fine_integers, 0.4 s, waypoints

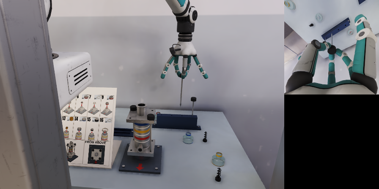R 628 -362 278, -1 1 -100, 100 5 -1, 19, tips 0 -17 146, 90 -29 145, 11 15 146, -10 14 146, -97 -31 142. Base. Camera -326 -287 520, 94 11 -34, 11 -99 -1
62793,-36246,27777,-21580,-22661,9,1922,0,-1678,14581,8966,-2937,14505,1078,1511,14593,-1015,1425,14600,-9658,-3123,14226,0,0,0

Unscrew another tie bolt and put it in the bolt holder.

64551,-37250,23373,-22309,-22158,-35,465,0,7,13585,8955,-2941,14512,93,213,13699,-34,119,13704,-9994,-3239,14030,0,2,0
